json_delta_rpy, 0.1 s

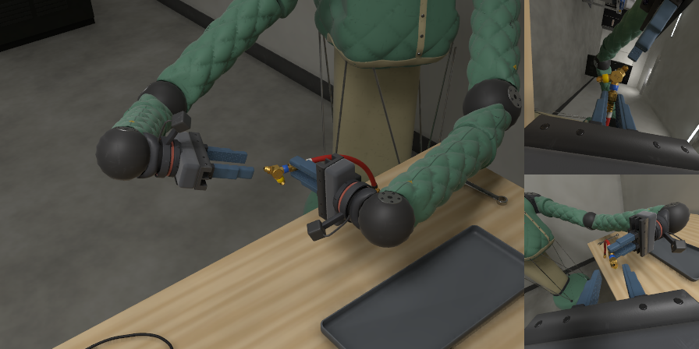R 820 -431 1011, -22 92 -34, 97 23 0, 38. L 805 -332 985, -80 -60 -5, -3 -4 100, 15. Camera 1721 -397 1663, -80 0 -60, 4 100 -5

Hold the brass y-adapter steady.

{"right": {"position": {"x": 0.8, "y": 1.5, "z": 1.2}, "rotation": {"roll": 0.0, "pitch": 0.0, "yaw": 0.4}}, "left": {"position": {"x": 0.0, "y": 1.1, "z": 0.4}, "grip": 0.00}}
